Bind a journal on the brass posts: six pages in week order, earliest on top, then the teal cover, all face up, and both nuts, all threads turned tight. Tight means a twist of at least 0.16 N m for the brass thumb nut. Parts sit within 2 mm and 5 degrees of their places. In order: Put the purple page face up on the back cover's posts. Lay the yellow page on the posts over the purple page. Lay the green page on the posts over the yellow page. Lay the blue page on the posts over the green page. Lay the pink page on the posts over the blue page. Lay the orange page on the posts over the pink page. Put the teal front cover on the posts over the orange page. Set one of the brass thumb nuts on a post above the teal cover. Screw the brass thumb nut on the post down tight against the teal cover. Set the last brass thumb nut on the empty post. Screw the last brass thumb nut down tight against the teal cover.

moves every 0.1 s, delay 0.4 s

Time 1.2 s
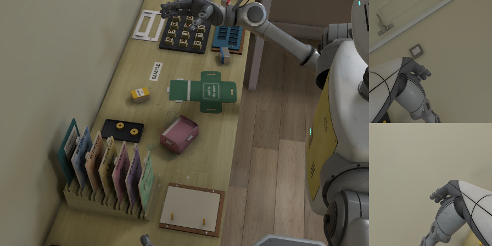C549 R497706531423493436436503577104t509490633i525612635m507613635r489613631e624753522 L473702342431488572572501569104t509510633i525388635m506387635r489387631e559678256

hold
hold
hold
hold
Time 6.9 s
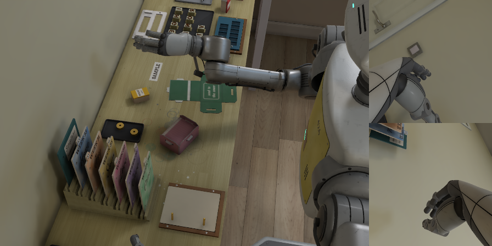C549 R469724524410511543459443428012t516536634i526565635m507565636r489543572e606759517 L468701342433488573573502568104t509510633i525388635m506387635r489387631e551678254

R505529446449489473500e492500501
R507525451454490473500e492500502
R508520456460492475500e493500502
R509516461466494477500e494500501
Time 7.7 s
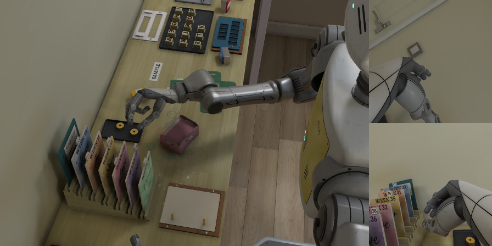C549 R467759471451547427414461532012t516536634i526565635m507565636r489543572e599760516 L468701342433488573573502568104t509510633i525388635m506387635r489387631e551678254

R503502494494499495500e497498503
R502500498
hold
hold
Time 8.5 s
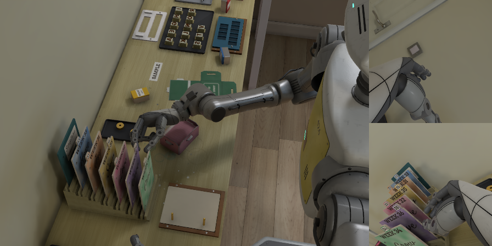C549 R472764456469526409406503533012t516536634i526565635m507565636r489543572e598760515 L468701342433488573573502568104t509510633i525388635m506387635r489387631e551678254

hold
R501499501
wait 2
R501498495
R500496488
R499496483
R499497481500500499500
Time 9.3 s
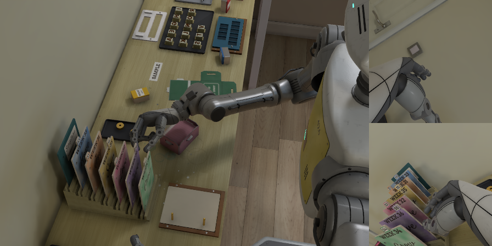C549 R472764457469526409406503533012t516536634i526565635m507565636r489543572e597760515 L468701342433488573573502568104t509510633i525388635m506387635r489387631e551678254

R499498483
R499499487
R499499493
R500499498
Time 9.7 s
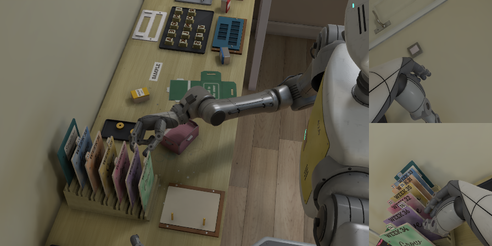C549 R471763451469527409406503533012t516536634i526565635m507565636r489543572e597763511 L468701342433488573573502568104t509510633i525388635m506387635r489387631e551678254

hold
hold
Rt501508500i499491499m500492498
Rt505526491i497483493m499483491
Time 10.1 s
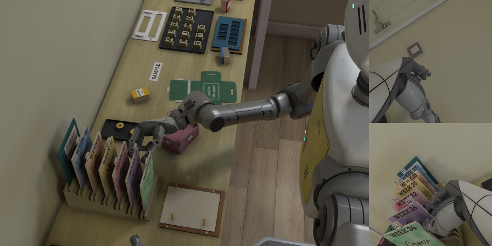C549 R471763446469527409406504533012t516536634i526565635m507565636r489543572e595766505 L468701342433488573573502568104t509510633i525388635m506387635r489387631e551678254

Rt505525491m499483490
Rt506531485m499484490
Rt509539475i497483491m499484489
Ri497483491
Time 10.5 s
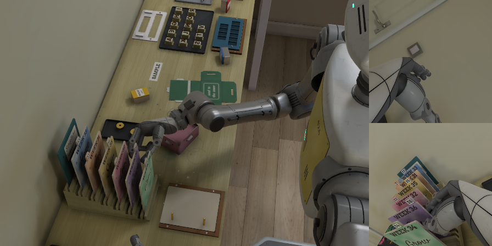C549 R471763446469527409406504533010t516537634i525563635m507563635r489543572e595766505 L468701342433488573573502568104t509510633i525388635m506387635r489387631e551678254

Ri497482491
Rt508537477
Rt508536478i502480490
hold
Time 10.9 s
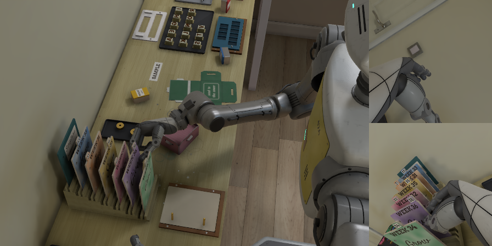C549 R471763446469527409406504533000t518544633i524559633m505557632r489543572e595766505 L468701342433488573573502568104t509510633i525388635m506387635r489387631e551678254

hold
Re497495511
Re493487526
Re490482533
Re489481532
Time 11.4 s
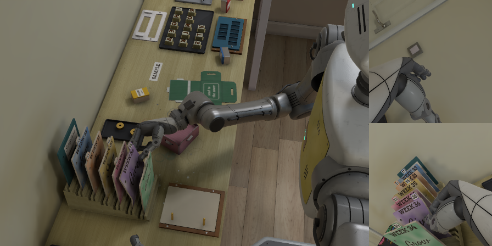C549 R471763446469527409406504533000t518545632i518560633m505557631r489543572e595766505 L468701342433488573573502568104t509510633i525388635m506387635r489387631e551678254

Re489482528
Re489483523
Re489484520
R501496500e490486517
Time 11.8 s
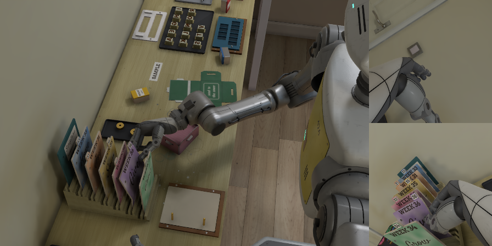C549 R471763446469527409406504533000t518545632i518560633m505557631r489543572e593762513 L468701342433488573573502568104t509510633i525388635m506387635r489387631e551678254

R501490501
R501478501
R501467501499499499500
R500457501499499498500
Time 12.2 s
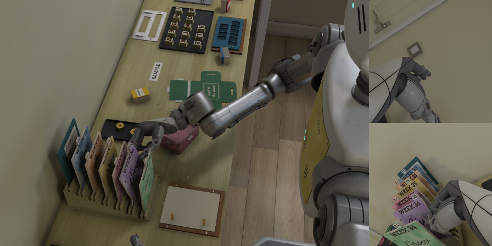C549 R471763446469527409406504533000t518545632i519560633m505557631r489543572e589755523 L468701342433488573573502568104t509510633i525388635m506387635r489387631e551677254

R499450501
R498447501500500498500
R499446500500500498500e474469523
R501447500499500497500e473463524
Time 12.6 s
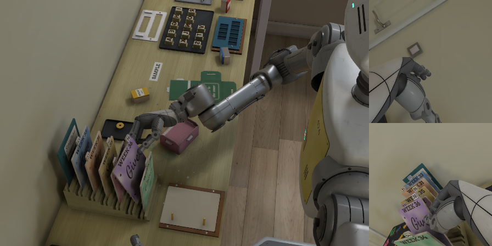C549 R471753447470527409406505533000t518546632i518560633m505556631r489543572e586750528 L468701342433488573573502568104t509510633i525388635m506387635r489387631e551678253

R504448501499500495500e475460524
R509453500498500493500e479459522
R515464499498500489500e485460520
R519477498498500487500e489457519
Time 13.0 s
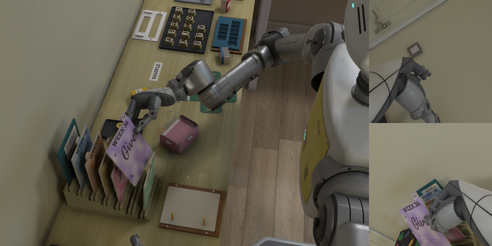C549 R470731446470527409406508533000t518546632i518560633m505556631r489543572e576739537 L468701342433488573573502568104t509510633i525388635m506387635r489387631e551678253

R518489498498500488500e493450520
R515497495498499489500e488429522
R515501497498499490500e486402521
R516505502498500487500e489397514
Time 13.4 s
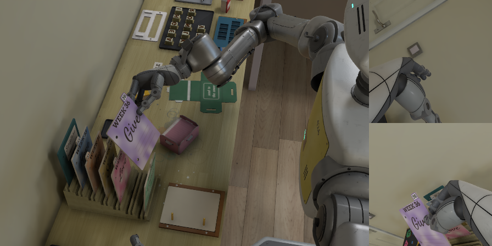C549 R473715446473528408408519533000t518546632i518560633m505556631r489543572e568722546 L468701342433488573573502568104t509510633i525388635m506387635r489387631e551677253

R513505506499501489500e495430506
R507503504e498470501
Re498493500
hold
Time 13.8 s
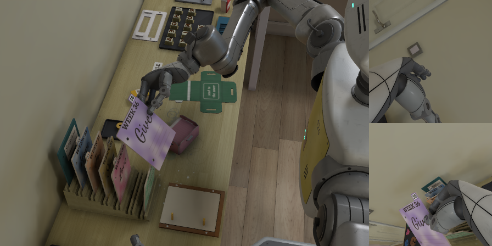C549 R480712445478529407413537533000t518546632i518560633m505556631r489543572e563694555 L468701342433488573573502568104t509510633i525388635m506387635r489387631e552678253

R501500500500499500500
hold
hold
B493500500
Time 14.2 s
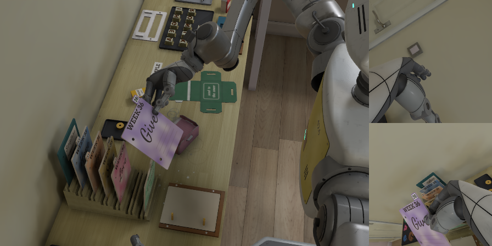C549 R483714446479530407416543533000t518546632i518560633m505556631r489543572e562676556 L468701342433488573573502568104t509510633i525388635m506387635r489387631e551677253

R501499501 B479500500
B466500500
B463500500
B470500500
B485500500
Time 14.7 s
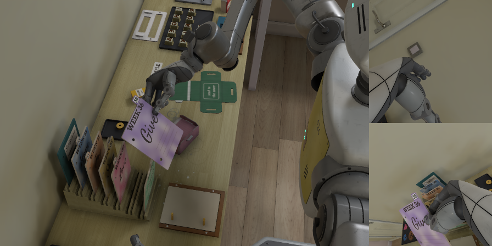C549 R483714446480530407416544533000t518546632i518560633m505556631r489543572e563676556 L468702342433488573573502568104t509510633i525388635m506387635r489387631e552677253

hold
hold
hold
hold
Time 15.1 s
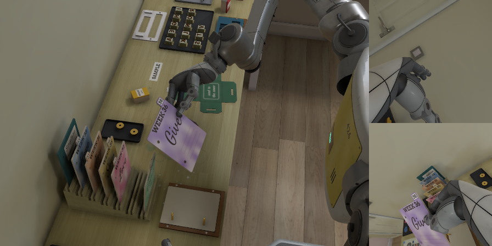C549 R500713443479530407416543533000t518546632i518560633m505556631r489543572e577676554 L485700339433487573573502568104t509510633i525388635m506387635r489387631e566677251

hold
hold
R500500500
hold
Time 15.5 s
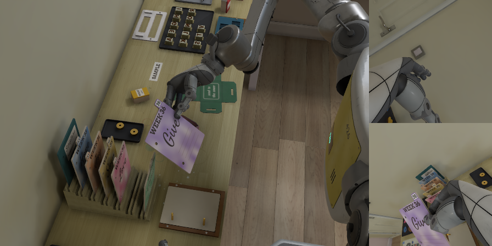C549 R496715443480530407416544533000t518546632i518560633m505556631r489543572e577676554 L481702340433488573574501568104t509510633i525388635m506387635r489387631e566678251

hold
hold
R504506500500500499500
R505516500499500497500e502520500
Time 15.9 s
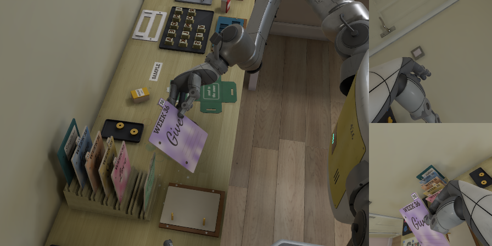C549 R499714443479530407416543533000t518546632i518560633m505556631r489543572e577676554 L484701339433488573573502568104t509510633i525388635m506387635r489387631e567677251

R505528501499500495500e505533500
R507538502499501493500e506539498
R508547502498501490500e504533497
R509551501498501487500e502530496
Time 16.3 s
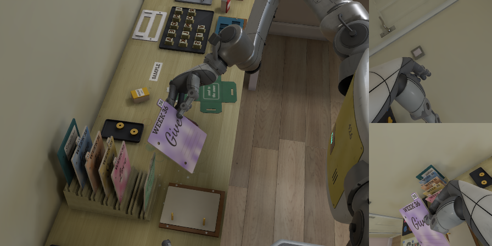C549 R498715443480531407416544533000t518546632i518560633m505556631r489543572e577677554 L483701339433488573573502568104t509510633i525388635m506387635r489387631e567677251

R508549500497501484500e498523495
R507547501497501482500
R506540501497501482500
R504533501498501481500
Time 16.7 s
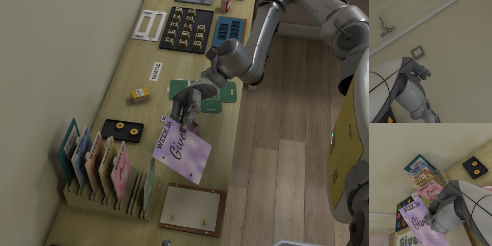C549 R501731444482531406422553532000t518546632i518560633m505556631r489543572e580691553 L483701340433488573574502568104t509510633i525388635m506387635r489387631e567677251

R503526501498501481500
R502521501498500481500
R501519500497500481500
R500518501498501481500
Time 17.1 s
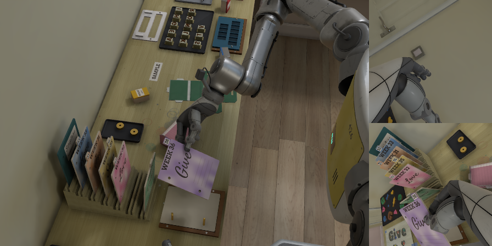C549 R504750444489529405438572530000t518546632i518560633m505556631r489543572e578698552 L483701340433488573573502568104t509510633i525388635m506387635r489387631e567677251

R501517501498501481500e468477488
R501517501498500482500
R500516500498500483500
R501514500498501484500
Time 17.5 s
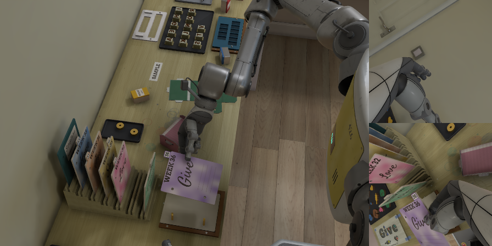C549 R504761444496527404461588526000t518546632i518560633m505556631r489543572e568692549 L483701340433488573573502568104t509510633i525388635m506387635r489387631e567678251

R502510500499501488500
R502506500499500492500
R501503500500499496500
hold
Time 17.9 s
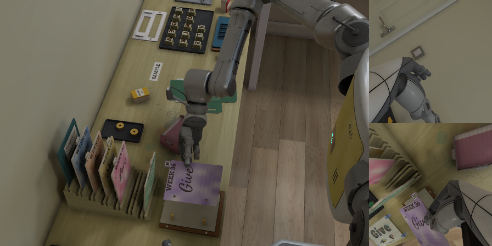C549 R504768444501524403483596523000t518546632i518560633m505556631r489543572e557684544 L483701340433488573573502568104t509510633i525388635m506387635r489387631e567678251

hold
hold
R502500500500500502500
R501501499499500504500
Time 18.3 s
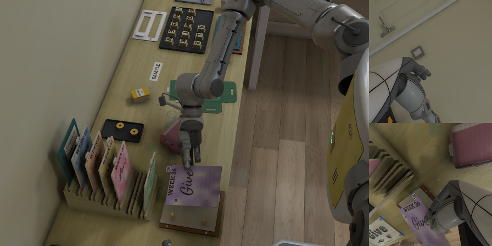C549 R504771444504521402498598521000t518546632i518560633m505556631r489543572e553685542 L483701340433488573573502568104t509510633i525388635m506387635r489387631e567677251

R501501498499500507500
R500502498499499510500
R500502497499499511500
R501503497498499511500
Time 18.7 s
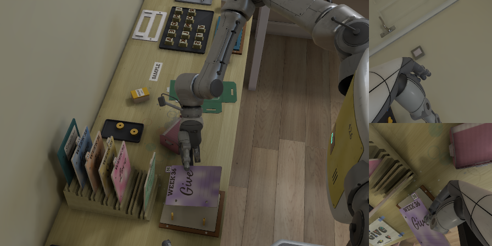C549 R504772444504522402497598522000t518546632i518560633m505556631r489543572e553685542 L483701339433488573573502568104t509510633i525388635m506387635r489387631e567677251

R501503497498499511500
R500503496498499510500
R499505492499500508500
R499507489499500505500
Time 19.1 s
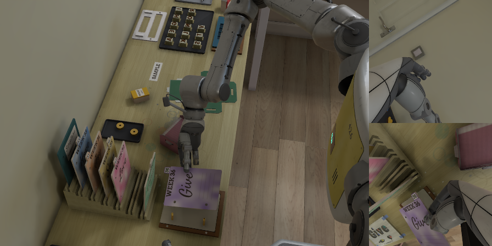C549 R504773443503521402485597520000t518546632i518560633m505556631r489543572e555687543 L483701339433488573574502568104t509510633i525388635m506387635r489387631e567677251

R499507491499500503500
R500506494
R500506498
R501505499
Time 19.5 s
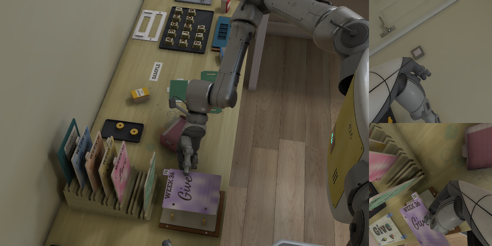C549 R503775440502519402471594518000t518546632i518560633m505556631r489543572e559695544 L483701340433488573574502568104t509510633i525388635m506387635r489387631e567677251

R501504499
R501504499
R501503499
R501501499
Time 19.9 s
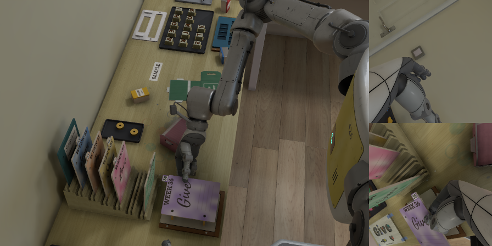C549 R503778437502518402469593517000t518546632i518560633m505556631r489543572e559700543 L483701339433488573574502568104t509510633i525388635m506387635r489387631e567677251

R501500500
R502501501
R502501501
R501501502e496497499
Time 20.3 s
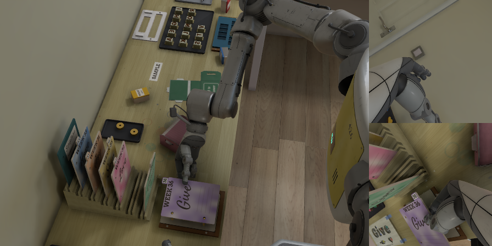C549 R503780437501518402469593517000t518546632i518560633m505556631r489543572e559702542 L483701339433488573573502568104t509510633i525388635m506387635r489387631e567677251

R500501501e495497498
R500501500501500500500e496499498
R501502499506500499500
R501504499512500498500
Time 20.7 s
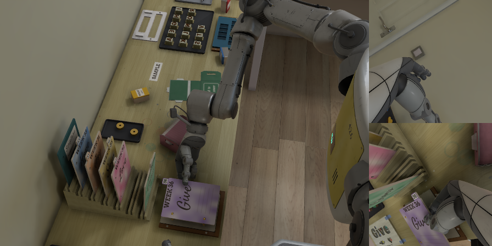C549 R503780437501518402469593517000t518546632i518560633m505556631r489543572e559702542 L483701339433488573574502568104t509510633i525388635m506387635r489387631e567677251

R501504499515500497500
R501505498517500496500
R500505498519500497500
R500504498518500497500
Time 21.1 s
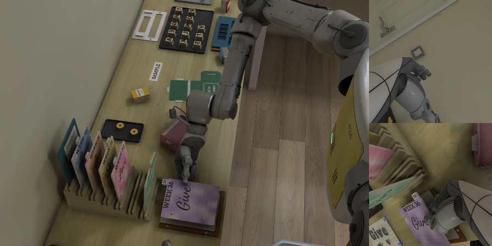C549 R503781437502522402469593520000t518546632i518560633m505556631r489543572e558702541 L483701339433488573573502568104t509510633i525388635m506387635r489387631e567677251

R501502499511500498500
hold
hold
hold
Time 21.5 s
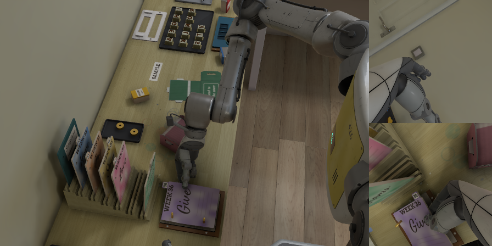C549 R503784437503541409473588539000t518546632i518560633m505556631r489543572e553703538 L483701339433488573573502568104t509510633i525388635m506387635r489387631e567677251

R501500502t504519491i501489496m500492496
R501500503t500499500i500499500m500499500
R502499505502500500500i500501500m500501500
R503498509504500499500
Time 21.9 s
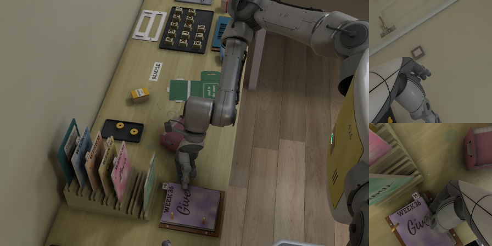C549 R503786437504553415475583551000t518546632i518560633m505556631r489543572e550703536 L483701339433488573573502568104t509510633i525388635m506387635r489387631e567677251

R503497513506500499500t500501499
R504495516506500500500i500501500m500500499e499487503
R505487519505499502500t500500499e505482509
R504479522504499505500t499495501i502504501m501503502e512479514
